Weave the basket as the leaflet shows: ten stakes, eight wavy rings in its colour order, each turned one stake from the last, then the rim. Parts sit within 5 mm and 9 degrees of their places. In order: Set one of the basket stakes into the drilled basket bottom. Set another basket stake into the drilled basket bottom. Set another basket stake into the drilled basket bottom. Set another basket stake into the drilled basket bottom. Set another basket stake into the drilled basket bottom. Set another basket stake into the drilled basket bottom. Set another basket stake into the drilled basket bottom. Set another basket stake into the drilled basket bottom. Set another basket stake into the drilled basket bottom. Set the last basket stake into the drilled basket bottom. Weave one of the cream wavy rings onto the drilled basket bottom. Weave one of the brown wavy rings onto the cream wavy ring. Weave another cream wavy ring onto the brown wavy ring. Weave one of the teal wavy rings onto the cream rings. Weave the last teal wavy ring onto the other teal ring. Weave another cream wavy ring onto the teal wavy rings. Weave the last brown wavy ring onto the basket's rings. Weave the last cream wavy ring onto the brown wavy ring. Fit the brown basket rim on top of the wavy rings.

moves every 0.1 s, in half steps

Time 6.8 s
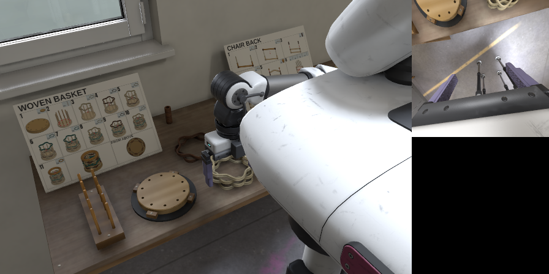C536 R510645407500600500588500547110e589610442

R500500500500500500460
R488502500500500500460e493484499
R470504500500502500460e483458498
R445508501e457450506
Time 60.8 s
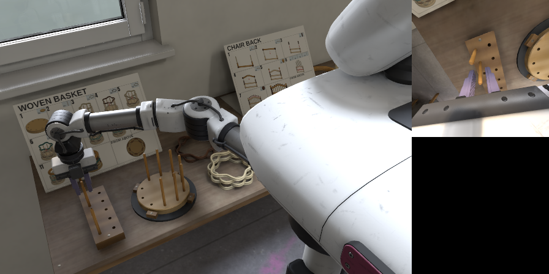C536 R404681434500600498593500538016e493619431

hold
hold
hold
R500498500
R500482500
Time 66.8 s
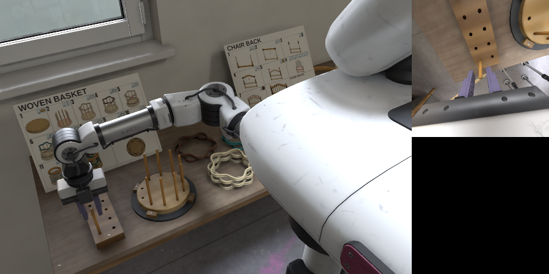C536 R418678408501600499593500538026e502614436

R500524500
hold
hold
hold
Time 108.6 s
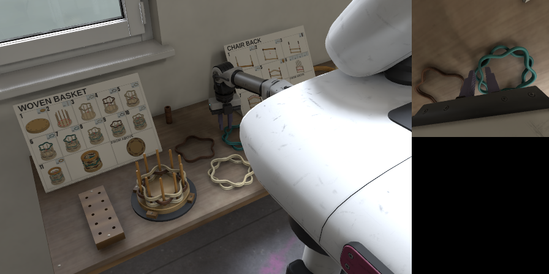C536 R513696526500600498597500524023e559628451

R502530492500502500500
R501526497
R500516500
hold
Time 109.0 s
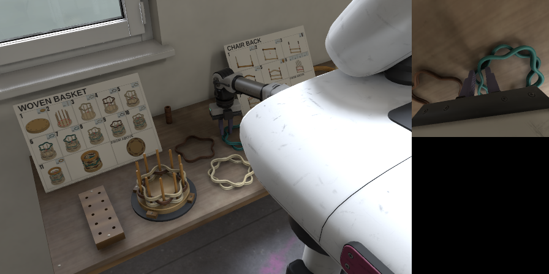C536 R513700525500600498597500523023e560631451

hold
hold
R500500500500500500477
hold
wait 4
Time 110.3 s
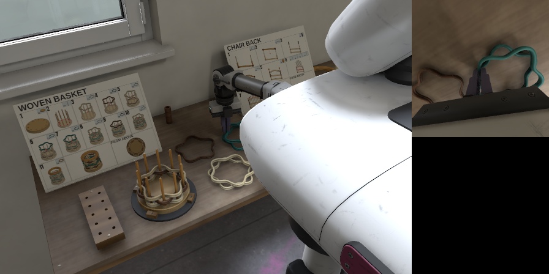C536 R513696525500600498597500523005e560629451

R500420500500502500500
R498406497500504500500
R493400492500504500500
R483402482
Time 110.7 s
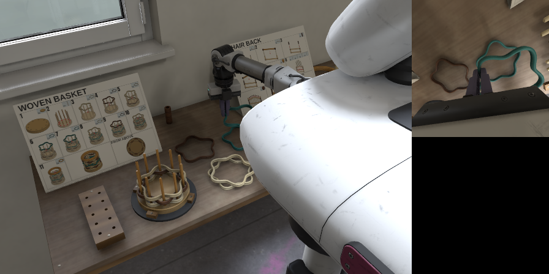C536 R512676524500600499598500521005e562620451

R468410467500504500500
R454430450
R440452437498504501500
R433474430
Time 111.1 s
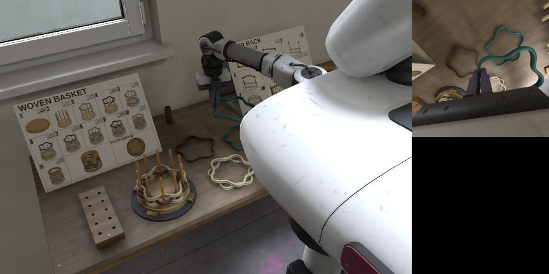C536 R501662513500600499598500518005e563611450

R427490426498502501500
R427498426500502500500
R428500424500504500500
R428500424
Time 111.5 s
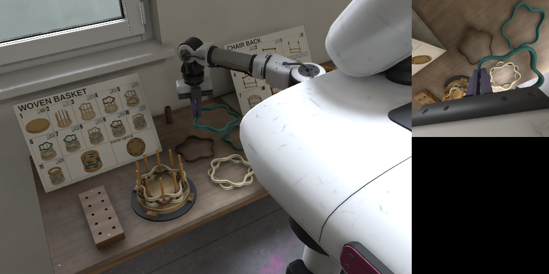C536 R485661497501600499599500516005e560609449

R428500424498502501500
R426502425498502501500
R427500426
R429500425500502500500
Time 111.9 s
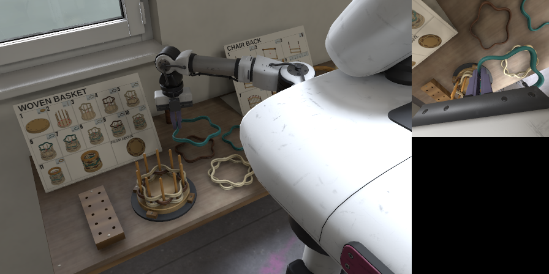C536 R470661481501600499599500515005e553608450

R428500424
R426500425499502503500
R426500425499504503500
R430500427
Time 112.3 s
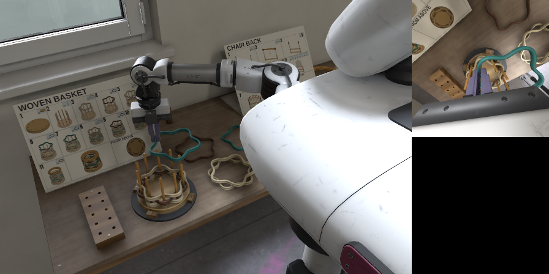C536 R454661465500600499599500512005e543607449

R434502431500502500500
R448508444
R466518464
R483518482
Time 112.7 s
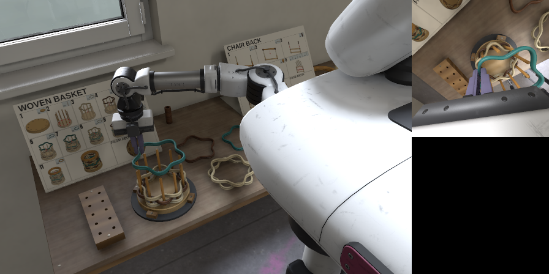C536 R444664455500600499599500512005e533608448

hold
hold
hold
R500508500
R500518500
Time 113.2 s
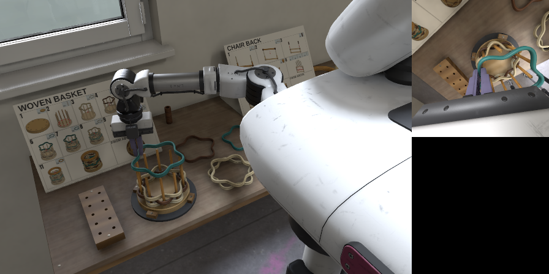C536 R444665455500600499599500512005e533608448

R502524499
R502528499
R500536500
R500548500
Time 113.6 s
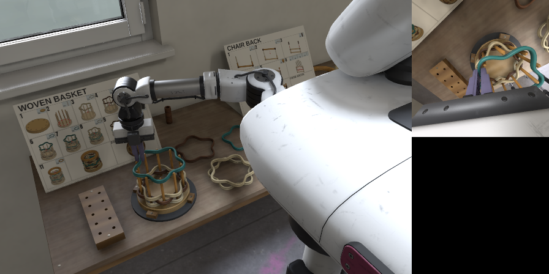C536 R444671455500600499599500512005e533611449

R500558500
R500562500
R500552500
R500534500
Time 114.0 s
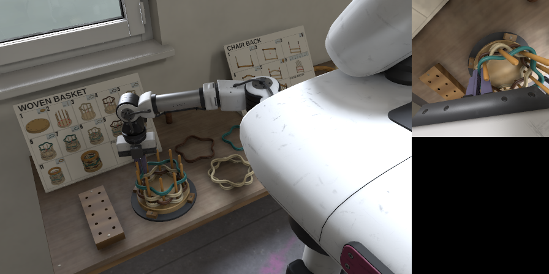C536 R444683455500600499599500512005e533617449

R500516500
R500504500
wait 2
R500500500500500500518
hold
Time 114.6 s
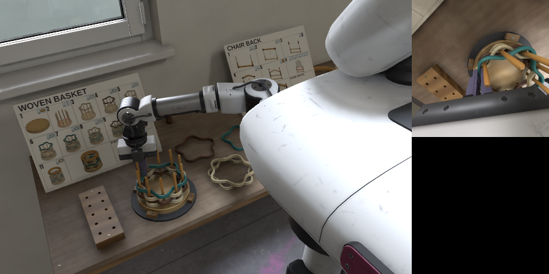C536 R444685455500600499599500512005e532618449

hold
hold
hold
hold
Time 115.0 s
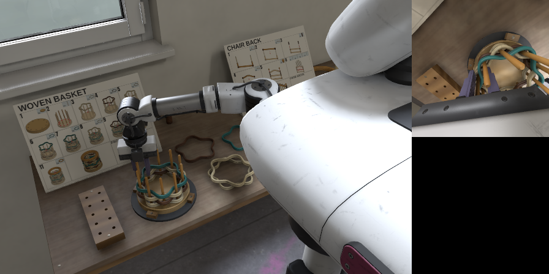C536 R444685455500600499599500512023e532618449

R500488500
R500468500
R500440500
R500416500
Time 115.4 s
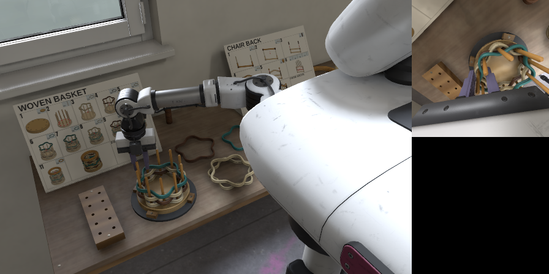C536 R444676455500600499599500512023e533615449

R503410501
R507420505500502500500
R523442517500506500500
R545468535499506498500
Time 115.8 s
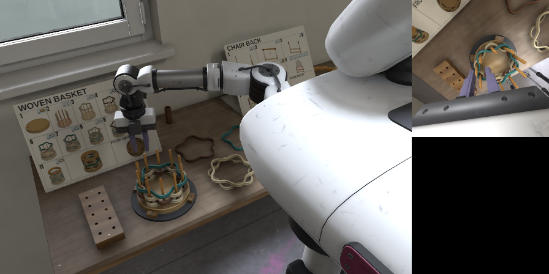C536 R447661457500600499600500509023e535607448

R566488548499506498500
R580498556500506500500
R587500561500508500500
R588500563500508500500
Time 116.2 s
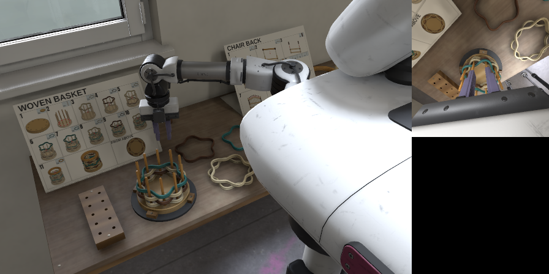C536 R462660468500600499600500505023e549606449

R588500563499508498500
R590502562499508498500
R591502564500508500500
R589500565500506500500
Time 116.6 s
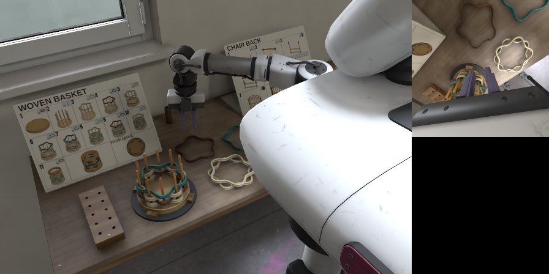C536 R484661483499600499600501499023e564607448

R588500563499506498500
R588500563501508497500
R588500563502508499500
R588500563500508500500
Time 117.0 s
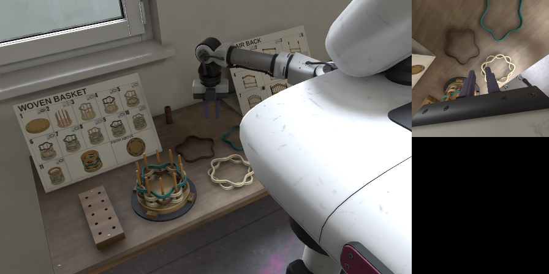C536 R503661496500600499600500493023e575608446

R590500562500508500500
R590500562502508499500
R589500565502508499500
R588500563499506498500
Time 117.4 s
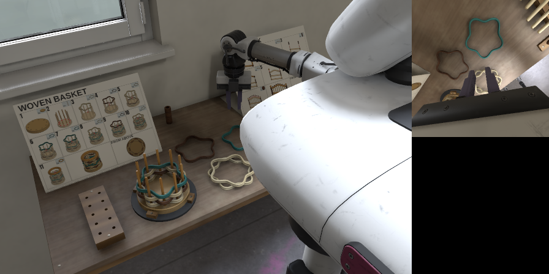C536 R522661509500600499599500488023e582609444

R587506561499508498500
R584518561502508499500
R577538556502508499500
R565560546502510499500
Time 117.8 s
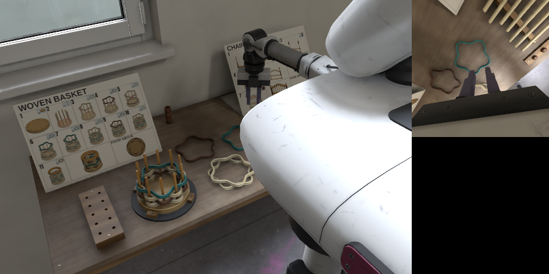C536 R539666521500600498598500482023e583612445

R546578534502510499500
R528592521502508499500
R512596509500506500500
R504594503500506500500
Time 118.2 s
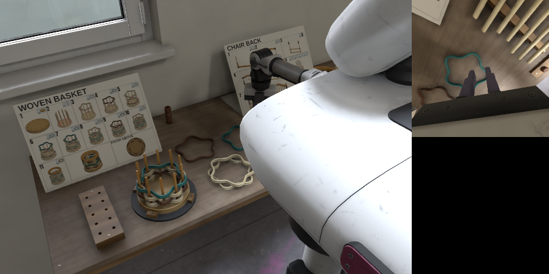C536 R545686525500600498597500476023e583622446

R500580500500506500500
R500560500502504499500
R500536500
R500516500
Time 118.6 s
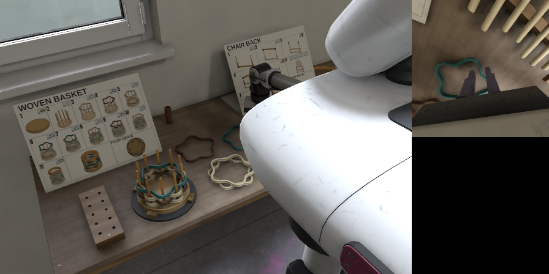C536 R545697525500600499596499473023e583628446

hold
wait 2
R499510498
R499522498
R499528498
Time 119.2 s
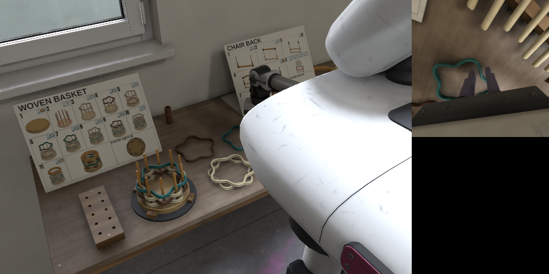C536 R545700525500600499596499473023e583630446

R500522500
R500514500
hold
hold
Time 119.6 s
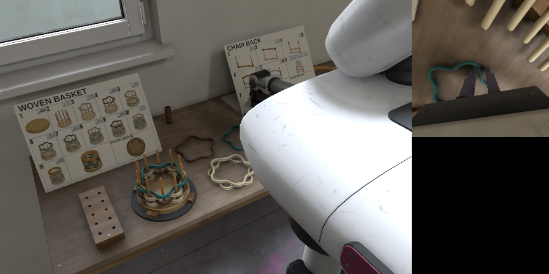C536 R545703525500600499596499473023e583631446

hold
R500498500500500500477
hold
hold
hold
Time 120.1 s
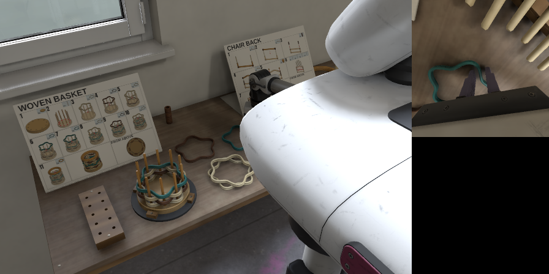C536 R545703525500600499596499473015e583631446

hold
hold
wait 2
R500490500
R500470500
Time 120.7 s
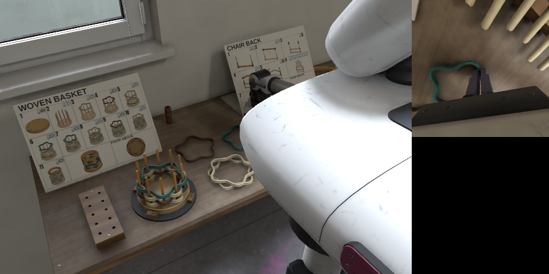C536 R545702525500600499596499473005e583631446

R500442500
R500416500500502500500
R498400497
R494394494498504501500
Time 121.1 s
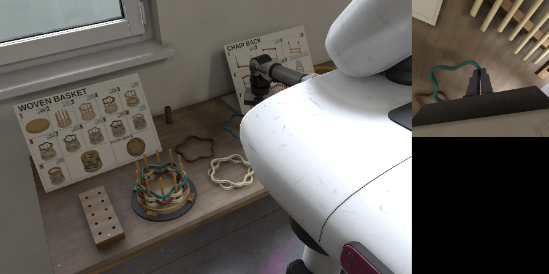C536 R544686525500600499596500473005e584623445

R485398485
R472406470500504500500
R457426451500504500500
R441448435500504500500
